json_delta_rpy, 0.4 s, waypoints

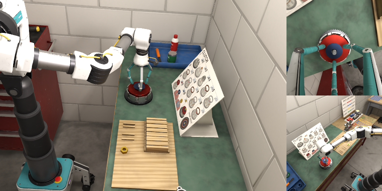R 542 229 81, -1 -1 -100, -80 -60 1, 71, tips 0 -43 200, 36 20 199, -36 21 199. Base. Camera 531 -932 977, 2 77 -64, 100 2 7

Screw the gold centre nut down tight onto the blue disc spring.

{"arm": {"position": {"x": -0.4, "y": -8.7, "z": 14.1}, "grip": 0.40, "thumb": {"thumb_x": 0.0, "thumb_y": 1.9, "thumb_z": 0.0}, "index": {"index_x": 0.8, "index_y": 0.3, "index_z": 0.0}, "middle": {"middle_x": -0.1, "middle_y": 0.1, "middle_z": 0.1}}, "base": {"forward": 0.0, "left": -0.2, "turn_left": 0.0}}
